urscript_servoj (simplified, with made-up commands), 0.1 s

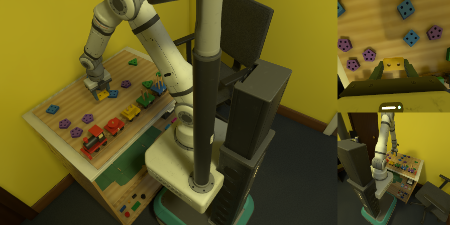R joints -11 23 119 -7 28 25, 540 76 878, 18 -3 -98, -14 -99 0, 55. Torso joints 444. Base. Camera -268 459 1620, 47 -48 -74, -77 -63 -9
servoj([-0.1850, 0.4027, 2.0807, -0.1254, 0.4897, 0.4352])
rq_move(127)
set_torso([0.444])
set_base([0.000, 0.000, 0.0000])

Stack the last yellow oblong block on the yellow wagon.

servoj([-0.1762, 0.2891, 2.2438, -0.1059, 0.4443, 0.3602])
rq_move(149)
set_base([0.000, 0.000, -0.0002])
